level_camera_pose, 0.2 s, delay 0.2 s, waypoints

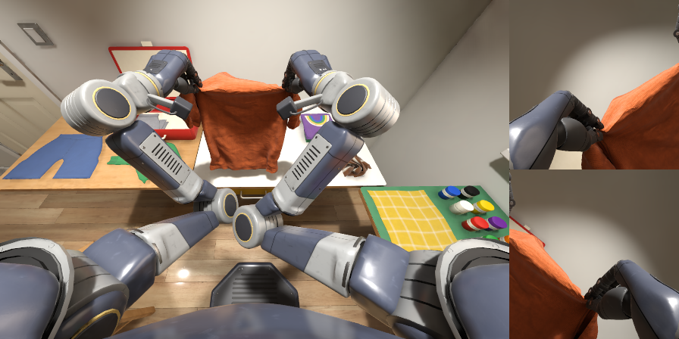R 85 229 423, -18 74 64, -20 -67 72, 0, tips 14 43 125, 22 50 126, 4 52 125, -12 47 122, -27 49 109. L -150 229 423, 17 74 65, -19 67 -72, 0, tips 14 -40 125, 22 -51 126, 3 -51 126, -12 -47 121, -28 -49 110. Base. Head 0 54. Camera 1430, 0 82 58, 100 0 0
R521557356482574564480433572000t500500500i500500500m500500500r500500500l500500500 L463557356517574565481567428000t500500500i500500500m500500500r500500500l500500500 B500500500 E500500

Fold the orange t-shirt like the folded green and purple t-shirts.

R521557355482574564480433572000t507538478i497478489m501489494r500501500 L463557355517574565481567428000t506460478i496523489m502512494l500499500 B499500500 E501500
